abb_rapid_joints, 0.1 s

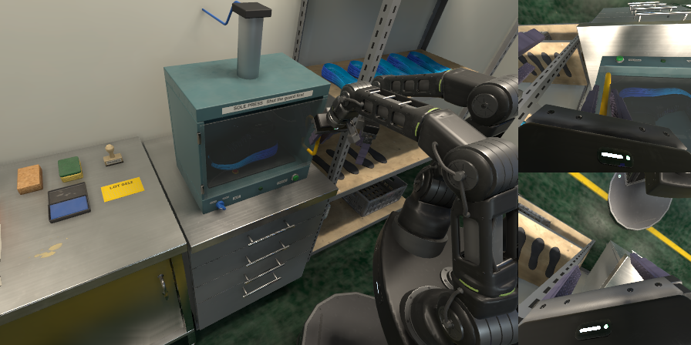R joints -90 35 -139 128 11 64 -54, 273 -399 107, 0 0 -100, 0 100 0, 110. L joints -63 39 -13 79 0 49 -8, 440 -288 190, 26 -43 -87, 86 51 0, 26. Torso joints 531. Camera 459 561 740, 15 -74 -66, -96 -26 8
T_ROB_R: MoveAbsJ [-90.4,35.1,-139.0,127.9,10.8,64.1,-54.4], vmax, fine, tool0;
T_ROB_R: g_MoveTo 110.0;
T_ROB_L: MoveAbsJ [-63.1,39.0,-13.2,79.3,-0.1,48.6,-8.1], vmax, fine, tool0;
T_ROB_L: g_MoveTo 26.1;
Set_torso [531.4];

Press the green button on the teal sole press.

T_ROB_R: MoveAbsJ [-90.4,35.2,-139.0,127.9,10.8,64.2,-54.4], vmax, fine, tool0;
T_ROB_L: MoveAbsJ [-62.9,38.9,-13.2,79.4,0.0,48.6,-8.2], vmax, fine, tool0;
T_ROB_L: g_MoveTo 34.0;
